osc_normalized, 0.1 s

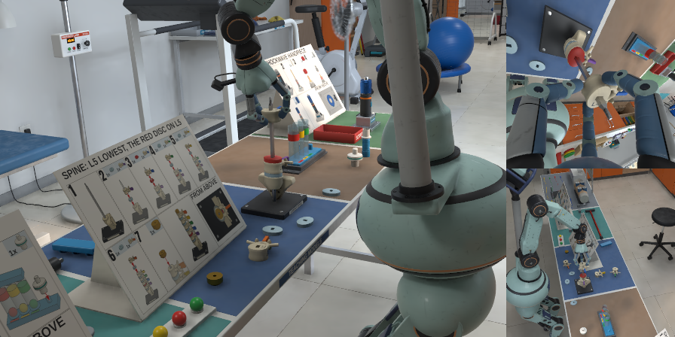R 317 -45 241, -5 -43 -90, -9 -90 43, 38, tips 0 -21 144, 29 10 146, -29 11 146. Base. Camera -329 1204 590, 46 -83 -32, -88 -47 -5

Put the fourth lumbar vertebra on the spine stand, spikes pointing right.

[0.000, -0.002, -0.087, 0.000, 0.000, 0.000, 0.66, 0.000, 0.000, 0.000, 0.000, 0.000, 0.000, 0.000, 0.000, 0.000, 0.000, 0.000, 0.000]
